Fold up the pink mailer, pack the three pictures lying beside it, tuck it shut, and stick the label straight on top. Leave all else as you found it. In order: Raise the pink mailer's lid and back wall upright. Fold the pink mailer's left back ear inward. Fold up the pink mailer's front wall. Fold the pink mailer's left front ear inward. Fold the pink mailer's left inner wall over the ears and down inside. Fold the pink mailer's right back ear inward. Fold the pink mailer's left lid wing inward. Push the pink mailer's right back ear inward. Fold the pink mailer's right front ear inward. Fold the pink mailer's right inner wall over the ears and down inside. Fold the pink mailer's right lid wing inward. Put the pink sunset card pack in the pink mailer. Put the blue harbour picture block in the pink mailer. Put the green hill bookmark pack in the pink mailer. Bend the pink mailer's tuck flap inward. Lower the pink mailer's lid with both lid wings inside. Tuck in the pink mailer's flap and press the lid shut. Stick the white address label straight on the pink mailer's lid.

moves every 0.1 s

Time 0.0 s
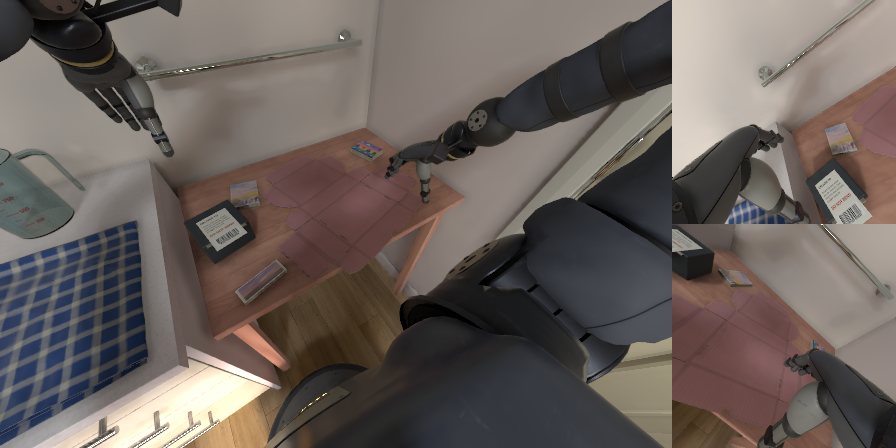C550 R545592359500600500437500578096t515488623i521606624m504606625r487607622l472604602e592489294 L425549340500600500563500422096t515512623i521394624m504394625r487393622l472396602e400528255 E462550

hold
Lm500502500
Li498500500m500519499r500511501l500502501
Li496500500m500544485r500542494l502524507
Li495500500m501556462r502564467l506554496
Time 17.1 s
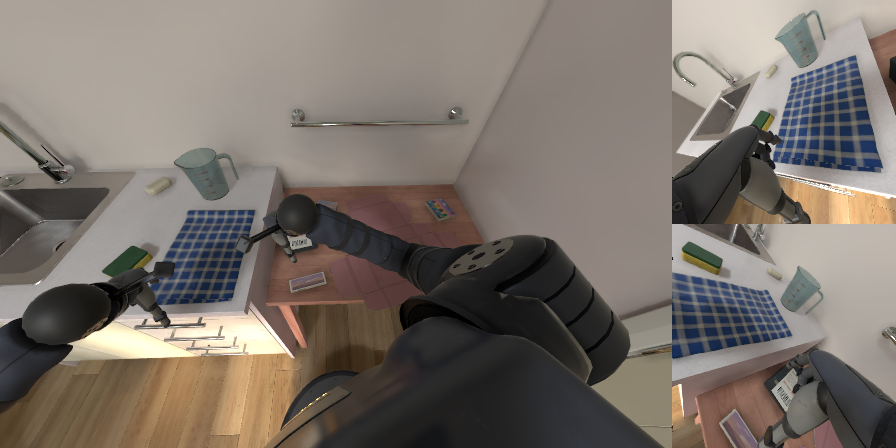C550 R465623335500600500437500578072t515488623i515605624m506544574r490540567l478539560e545618321 L404622296500600500562500422072t515512623i516394624m506456574r490460566l478462560e380582201 E462550

B500500417
B500500418
B500500419
B500500419
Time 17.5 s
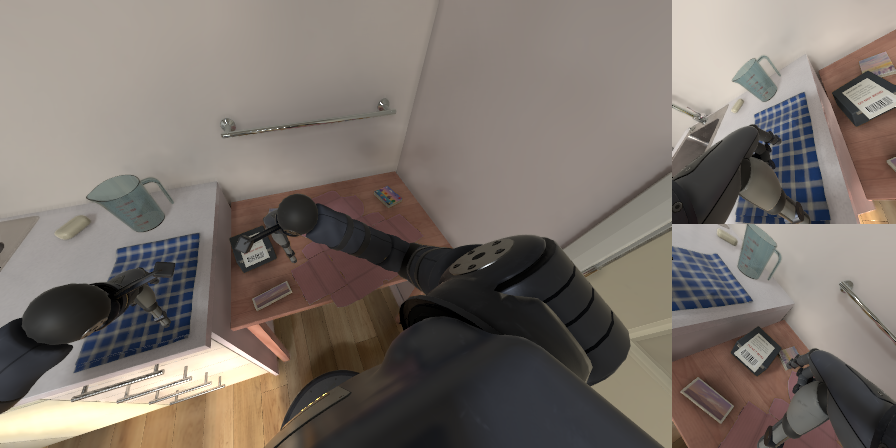C550 R465623335500600500437500578072t515488623i515605624m506544574r490540567l478539560e545618321 L404622296500600500562500422072t515512623i516394624m506456574r490460566l478462560e380582201 E462550

B500500421
B500500424
B500500427
B500500431
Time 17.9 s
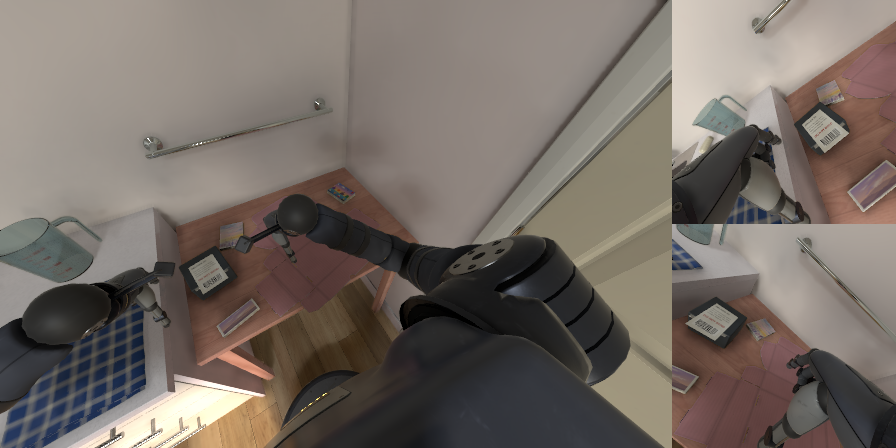C550 R465623335500600500437500578072t515488623i515605624m506544574r490540567l478539560e546618321 L404622296500600500562500422072t515512623i516394624m506456574r490460566l478462560e380582202 E462550

B500500435
B500500440
B500500445
B500500450
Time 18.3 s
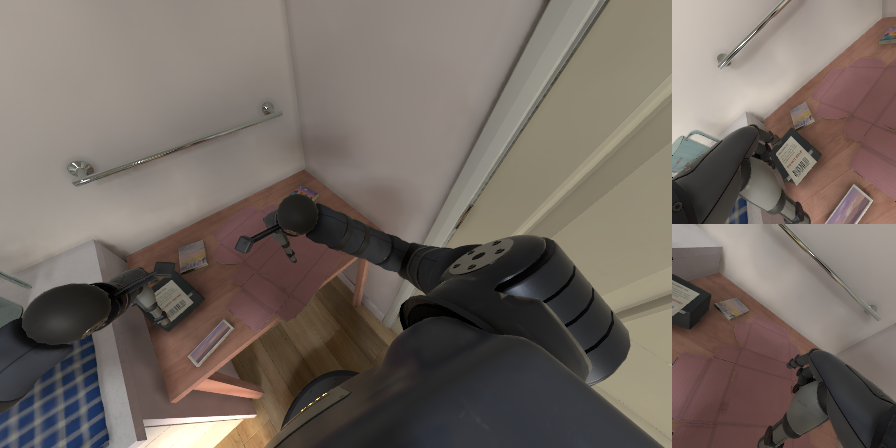C550 R465623335500600500437500578072t515488623i515605624m506544574r490540567l478539560e546618321 L404622296500600500562500422072t515512623i516394624m506456574r490460566l478462560e380582203 E462550

B500500455
B500500462
R499499499 L500500499 B500500469
B500500475
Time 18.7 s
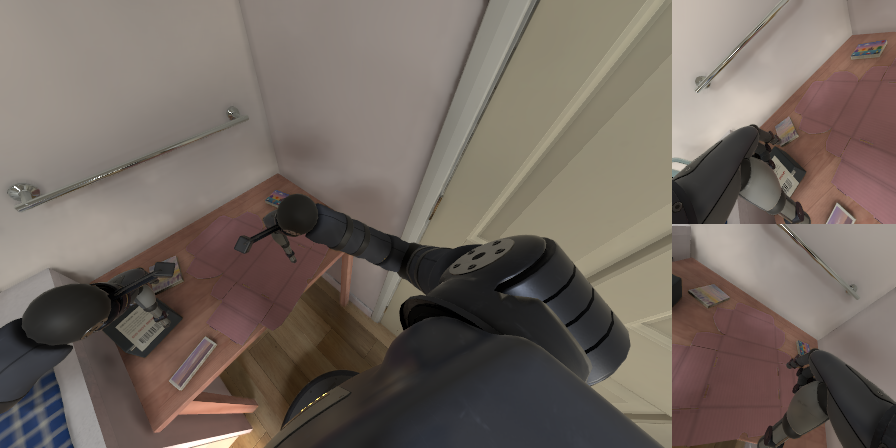C550 R465622335500600500437500578072t515488623i515605624m506544574r490540567l478539560e547618320 L404622296500600500562500422072t515512623i516394624m506456574r490460566l478462560e380582204 E462550

L499500499 B500500482
R499500500 L499500499500499500500 B500500489
hold
hold
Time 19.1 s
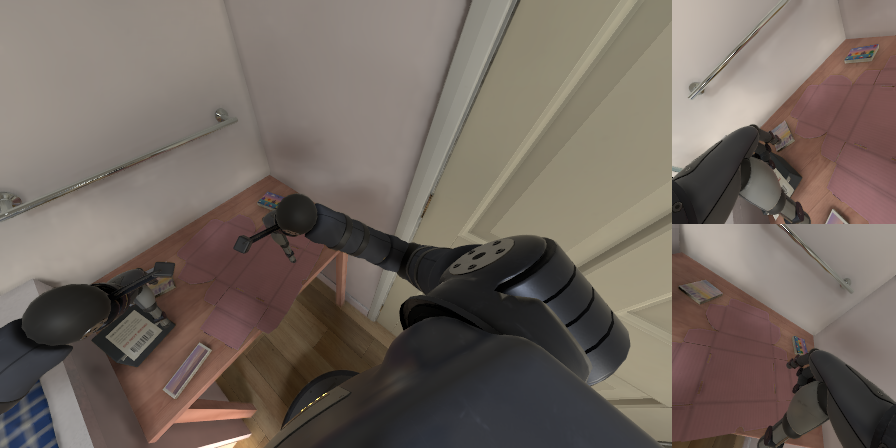C550 R465622335500600500437500578072t515488623i515605624m506544574r490540567l478539560e548618320 L403622295500600500563500422072t515512623i516394624m506456574r490460566l478462560e380582205 E462550

R500500499
hold
hold
hold
E509501
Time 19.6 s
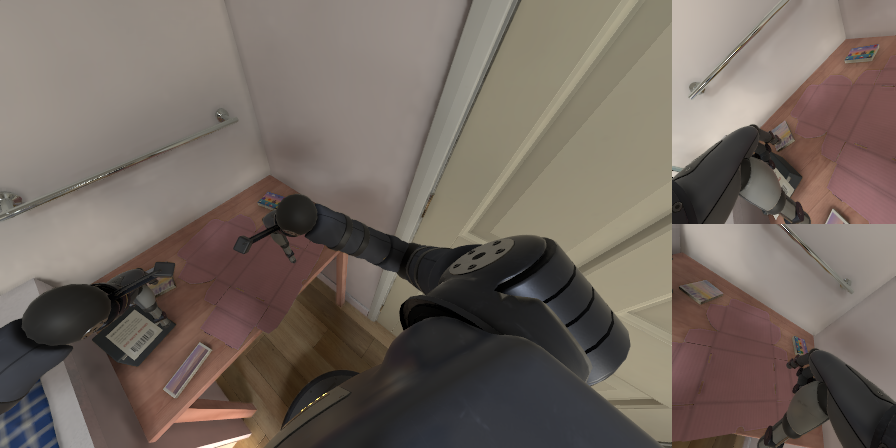C550 R465622335500600500437500578072t515488623i515605624m506544574r490540567l478539560e548618320 L404622296500600500563500422072t515512623i516394624m506456574r490460566l478462560e380582205 E462550

E533502
E563504
E587506
E592506
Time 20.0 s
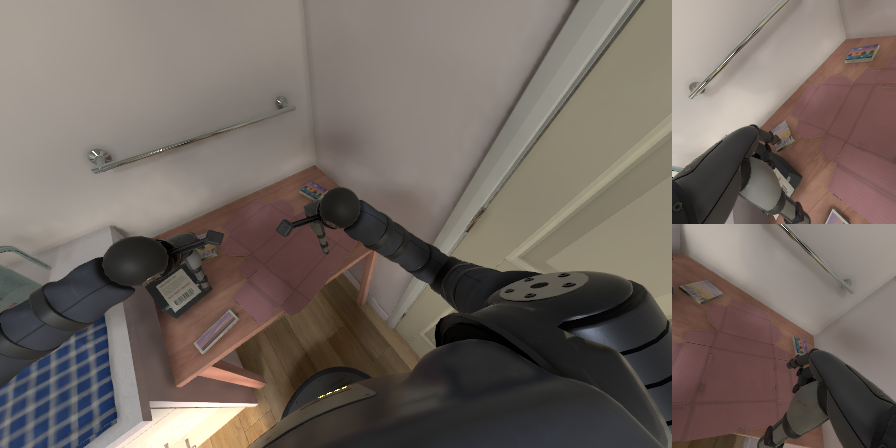C551 R494622342500600500460500592072t515488623i515605624m506544574r490540567l478539560e570618305 L425622320500600500540500408072t515512623i516394624m506456574r490460566l478462560e377581240 E478551

E575505
hold
hold
hold
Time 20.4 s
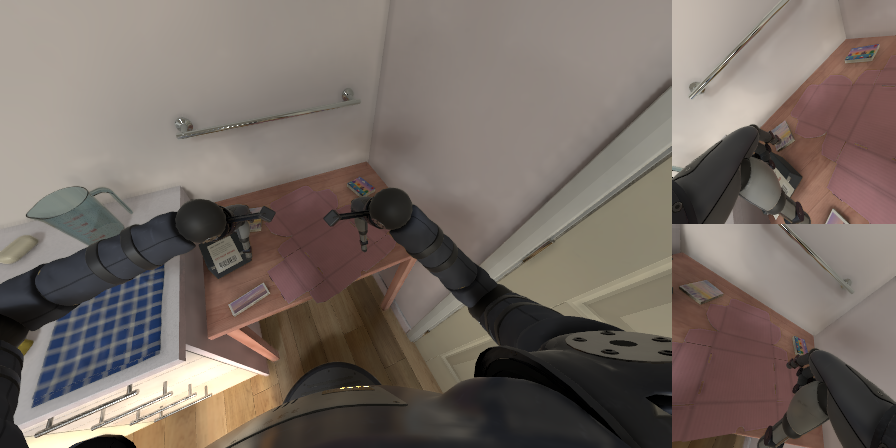C552 R517622342500600500480500598072t515488623i515605624m506544574r490540567l478539560e584617290 L444622335500600500520500402072t515512623i516394624m506456574r490460566l478462560e382581265 E490552

hold
hold
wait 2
Re496503497
Re485511490
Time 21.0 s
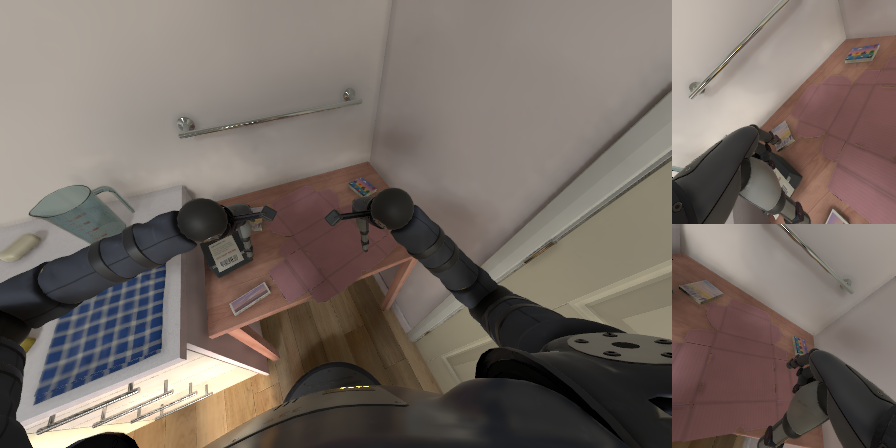C552 R517622342500600500480500598072t515488623i515605624m506544574r490540567l478539560e583618289 L445622335500600500520500402072t515512623i516394624m506456574r490460566l478462560e382581266 E490552

Re476517484
Re471518482
Re469517482
Re469514483
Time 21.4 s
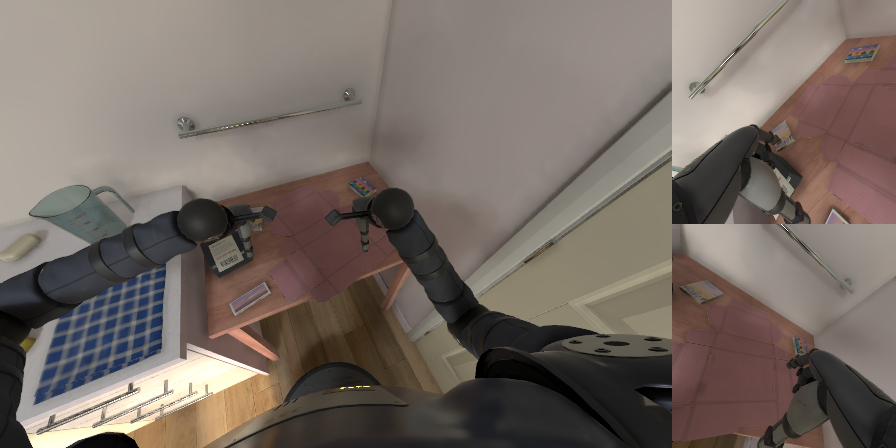C552 R517622342500600500480500598072t515488623i515605624m506544574r490540567l478539560e571625282 L445622335500600500520500402072t515512623i516394624m506456574r490460566l478462560e382581266 E490552

Re478508488
hold
hold
R504507510500497499500e511496506 L503507500499497501500
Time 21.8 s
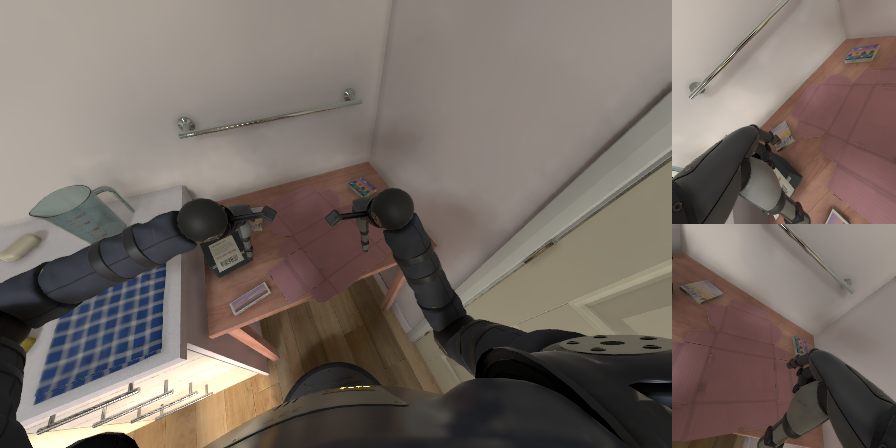C552 R517622342500600500480500598072t515488623i515605624m506544574r490540567l478539560e566628278 L445622335500600500520500402072t515512623i516394624m506456574r490460566l478462560e382581266 E490552

R507514522500494498500e517494509 L506514500498495501500
R510520532500492497500 L510520501497492502500
R512524538500491496500 L512525502497491503500
R513526540499490496500 L512526501497490503500
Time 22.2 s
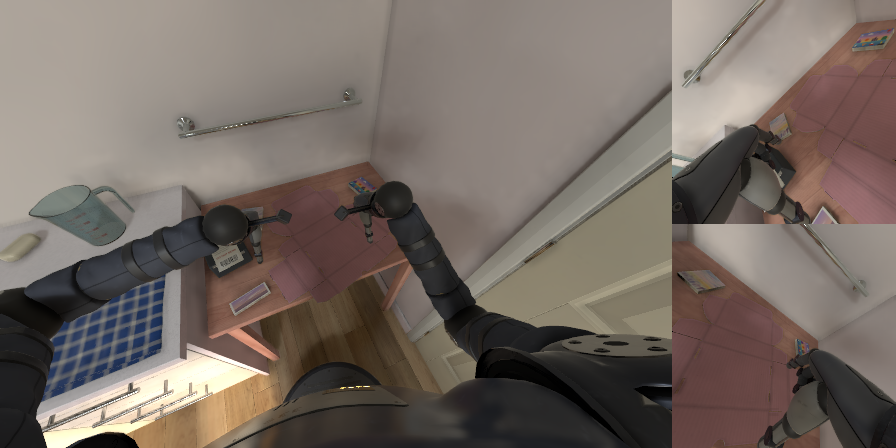C552 R521630355505600500469502595072t515488623i515605624m506544574r490540567l478539560e572625283 L448630335498600496531497405072t515512623i516394624m506456574r490460566l478462560e388586271 E490552

R513526539500489496500 L511526500497490502500
R513526539500490496500 L511526500496490502500
R513526539500490496500 L512525501496490503500
R513526540500489496500 L512526501497490503500e522512511
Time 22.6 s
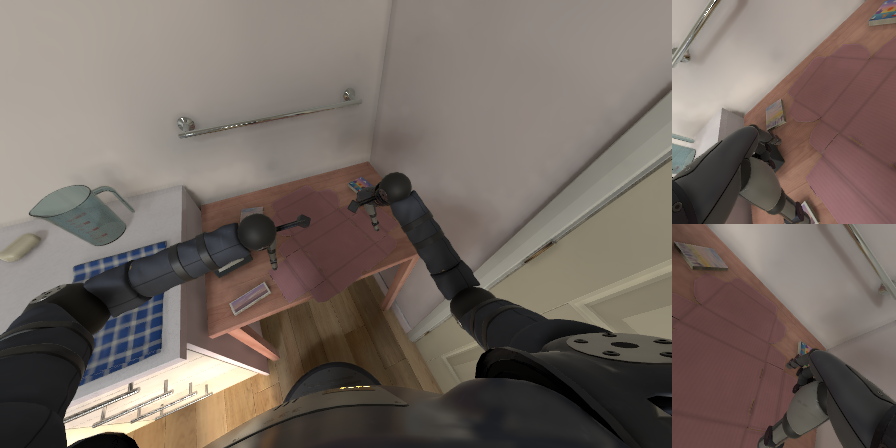C552 R526642372512599500455505589072t515488623i515605624m506544574r490540567l478539560e576620290 L453642335495599489545493411072t515512623i516394624m506456574r490460566l478462560e397594276 E490552

R513526540500489496500 L511526501497490502500
R512526540500490496500 L511525501497490502500
R511525538501490496500 L511525501497491503500
R510521532501491497500 L509521500497492503500
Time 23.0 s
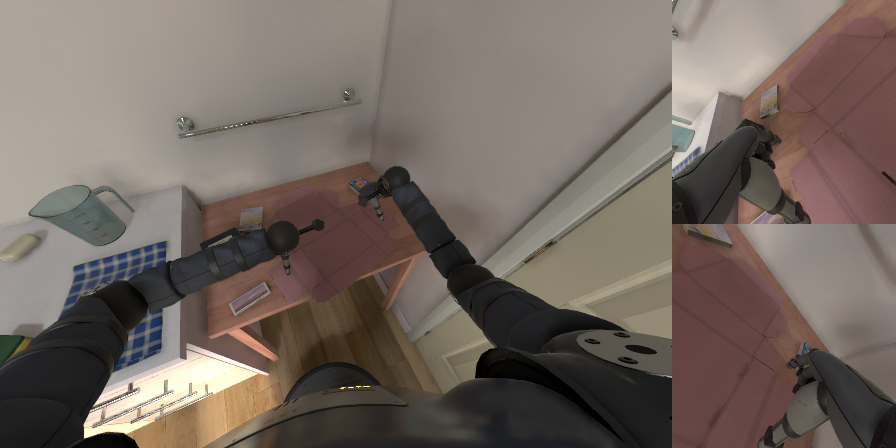C552 R532653390518598501441509581072t515488623i515605624m506544574r490540567l478539560e573613300 L458653336493598484559491420072t515512623i516394624m506456574r490460566l478462560e408599280 E490552

R508516525500493498500 L507516500498494502500
R504508513501496499500 L504508500499497500500
R500502503501499499500 L501502499500499500500
hold
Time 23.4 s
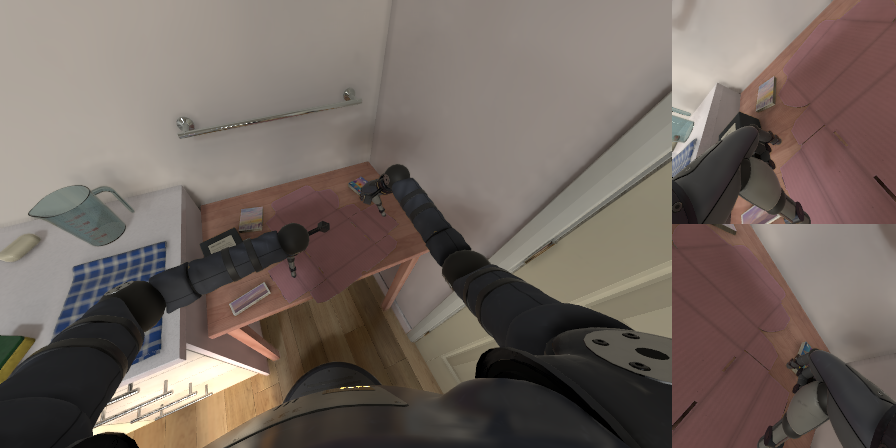C552 R534658397520598503437511577072t515488623i515605624m506544574r490540567l478539560e571609305 L460658335493598481563490423072t515512623i516394624m506456574r490460566l478462560e412602280 E490552

L500500500500500500500
hold
hold
R501504500 L500503500
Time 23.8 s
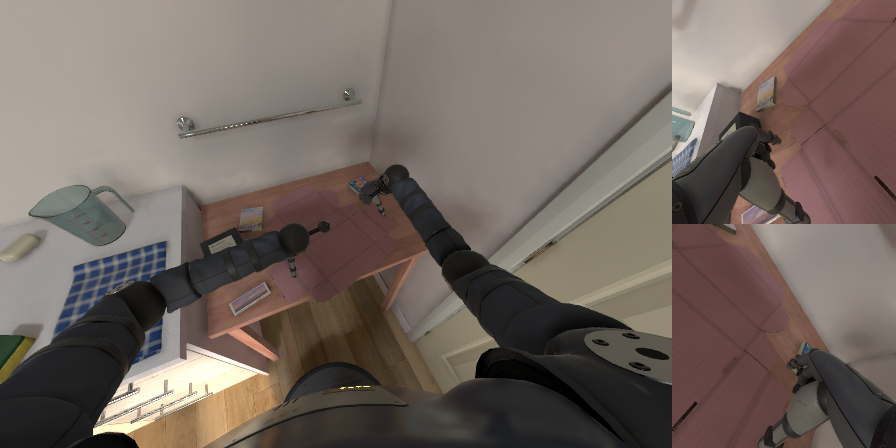C552 R534658397520598503437511577072t515488623i515605624m506544574r490540567l478539560e571609305 L460658336493598481563490423072t515512623i516394624m506456574r490460566l478462560e412602280 E490552

R500508500 L500508499
R500513499 L500513499
R500515500 L501515499
R500516500 L500516499
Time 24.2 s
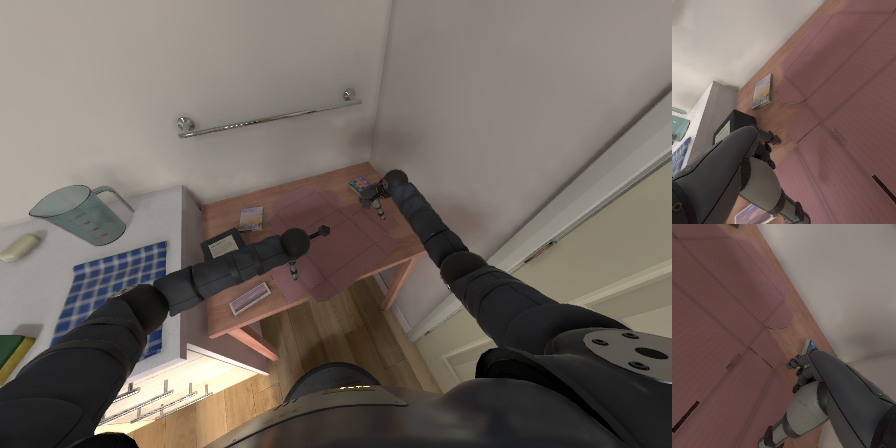C552 R534663397520598503437511577072t515488623i515605624m506544574r490540567l478539560e570610305 L460663335493598481563490423072t515512623i516394624m506456574r490460566l478462560e413604279 E490552

R500515500 L500515500e502502499
R500513499 L500513500
R500510499 L500510499
L500506499
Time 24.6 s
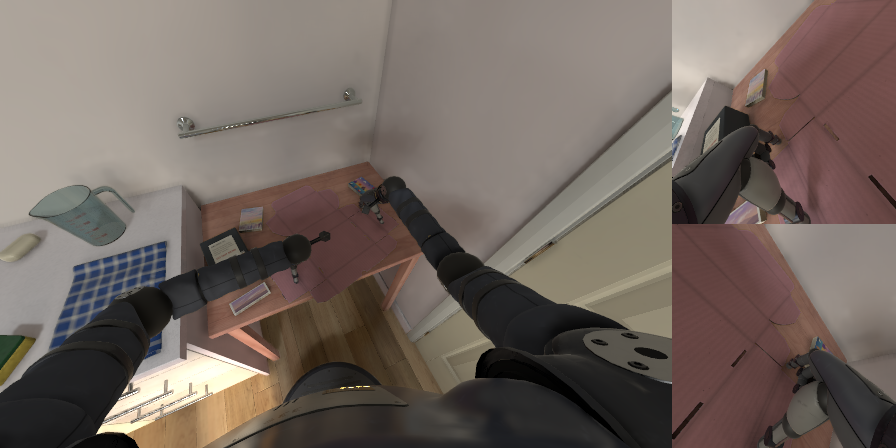C552 R534668397520598503437511577072t515488623i515605624m506544574r490540567l478539560e568610304 L460668335493598481563490423072t515512623i516394624m506456574r490460566l478462560e414605279 E490552

hold
R500502500
hold
hold
R501502497 L501502499
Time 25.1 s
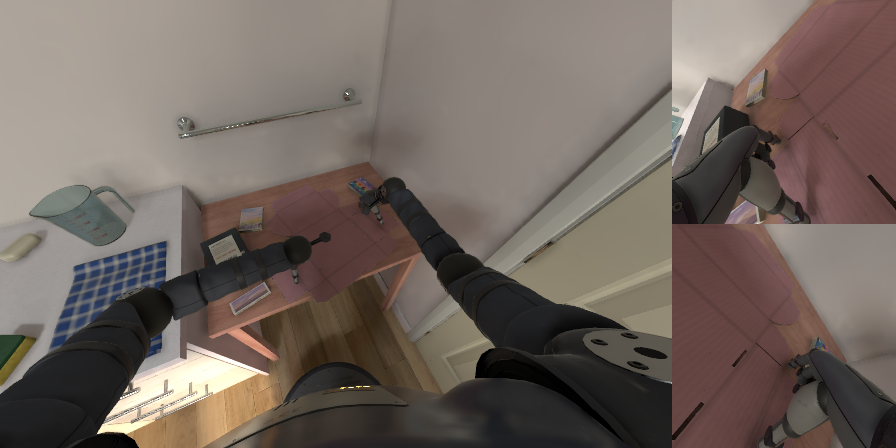C552 R534669397520598504437510577072t515488623i515606624m506544574r490540567l478539560e568611304 L460669336493598482563490423072t515512623i515394623m506456574r490460566l478462560e414605279 E490552

R503502493 L502502499
R507502486499502500500 L503502498
R512502480499503500500 L505501496i501502501
R514502477499504499500i501497501 L507501494499502499500i501503501
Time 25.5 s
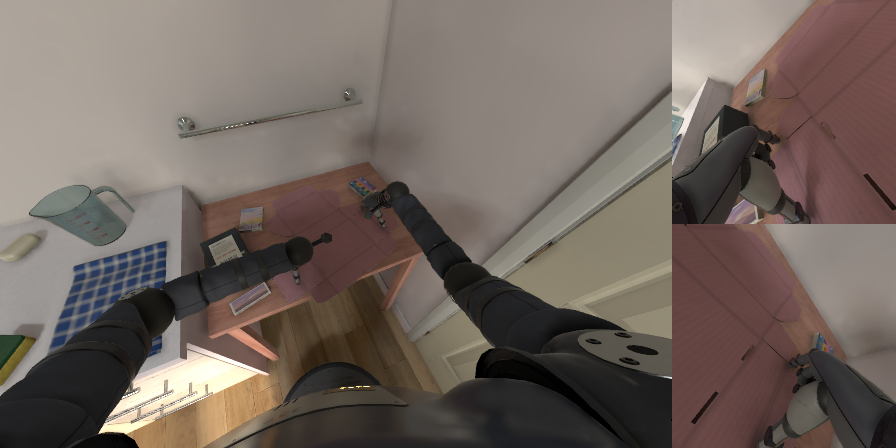C552 R537669391519598503438510578073t515488623i515608623m506544574r490540567l478539560e573614299 L462669335493598482564491423073t515512623i514392623m506456574r490460566l478462560e415606279 E490552

R516501476499506499500 L508501492499504499500i501504502
R516501476499506500500i501495502 L507501490499506500500
R516502476499505500500i501495502 L507501489499507500500i502506502
R516502476499506499500i501495502 L507501489499507499500
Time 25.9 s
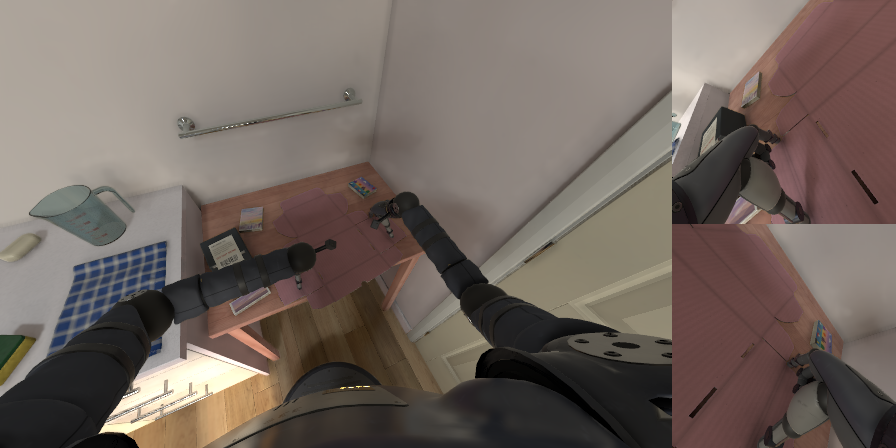C552 R543669381519598502445509583073t515488623i515608623m506544574r490540567l478539560e581619289 L464669331491598482557491419073t515512623i514392623m506456574r490460566l478462560e415606278 E490552

R516501476499506499500i501494502 L507501489499507499500i502506502
R515501476499506500500i501494502 L507502489499507500500i502506502
R515502476499506500500i500494502 L508502490499507500500
R515502475499505499500 L508502490499507499500i502506502
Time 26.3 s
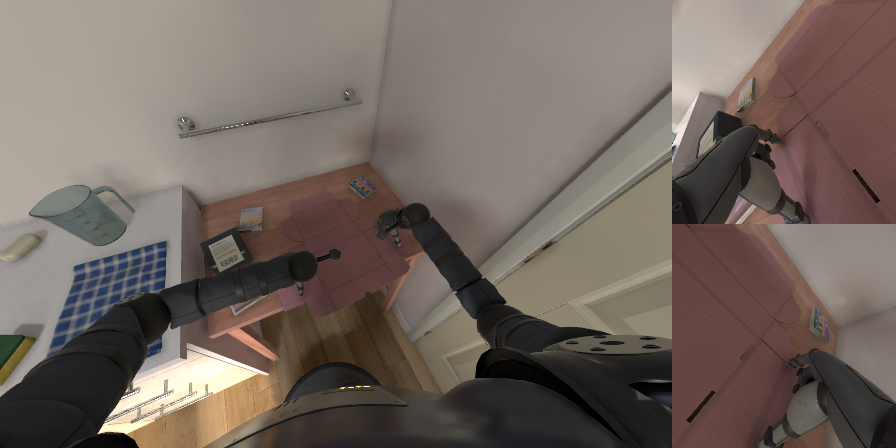C552 R549669372519598501452509587072t515488623i516606624m506544574r490540567l478539560e588622279 L467669328489598484550491414073t515512623i515393623m506456574r490460566l478462560e414607277 E490552

R515502476499505499500i500495501 L508502490499507499500
R512502479498505499500i501494501 L507502491498506499500i502506502
R510502484498504499500i501494502 L506502492498505499500e499498501
R506503491i501493502 Li502507502
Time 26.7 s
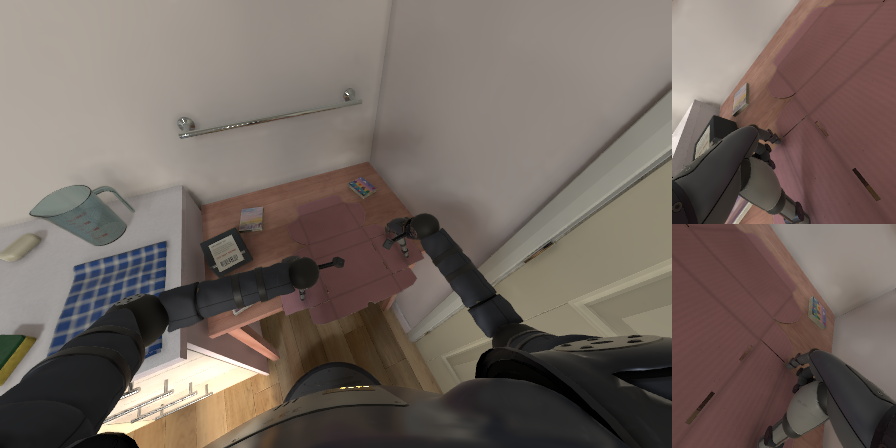C552 R555669363520598499459509591071t515488623i515605624m506544574r490540567l478539560e593622271 L470669324488598485541491409072t515512623i515394623m506456574r490460566l478462560e413606277 E490552

Ri501492503 Li502508503
Ri501489503 Li502510503
Ri501489503 Li502511503
Ri501489503 Li502512503
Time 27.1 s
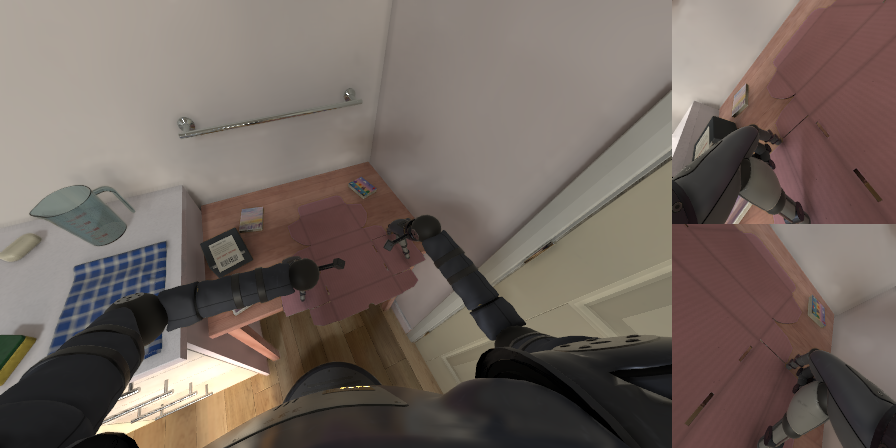C552 R556669362520598499459509591070t515488623i515603624m506544574r490540567l478539560e593622270 L470669324488598485541491409071t515512623i515396624m506456574r490460566l478462560e413606277 E490552

Li502512503
Ri500490502 Li502512503
hold
R501499501 L499498500
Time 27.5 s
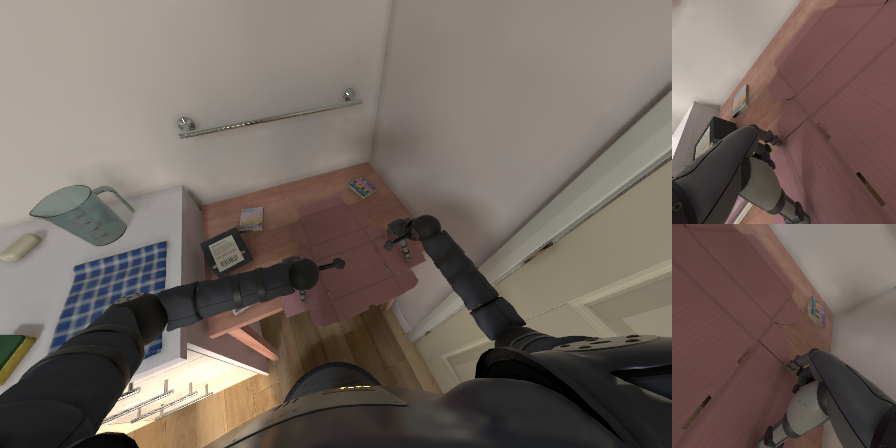C552 R556669362520598499459509591069t515488623i515600625m506544574r490540567l478539560e593622270 L470669324488598485541491409070t515512623i515399625m506456574r490460566l478462560e413606277 E490552

R499489507i501492502 L495487505
R493483507499496500500 L490479510499500496500i500506501
R485486496501489500500i500508499 L488478512501498489500i499491498
R481493485502484500500i500512497 L489483509502497484500i498487497
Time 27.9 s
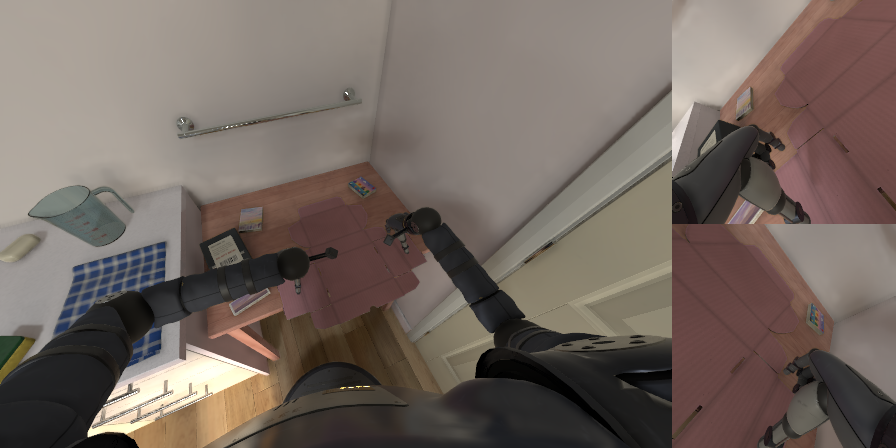C552 R552664362520598500452510587066t515488623i516594627m506544574r490540567l478539560e593621272 L467661327496599485541488410065t515512623i517407627m506456574r490460566l478462560e406603275 E490552

R480497481502483501500i500512497 L491487507502497482500i499488497
R481499481502483501500i500506498 L493490506502497482500i499494498e476493484
R481501481502483501500 L494491507503497483500
R481501482502484501500 L493491508503497483500
